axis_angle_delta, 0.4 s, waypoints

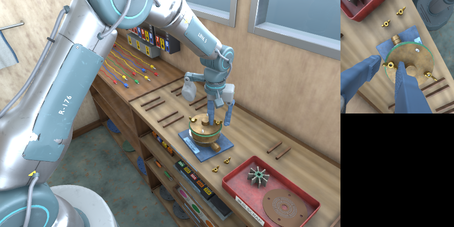R 618 80 119, 0 0 -100, -61 80 0, 37. Base. Camera 163 -356 676, 41 65 -64, 80 -59 -8

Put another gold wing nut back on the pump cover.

position: -2.3 -1.9 1.2; rotation: 0.68 -0.23 0.69 0.5; gripper: 7.7
base: 0.0 0.0 0.0
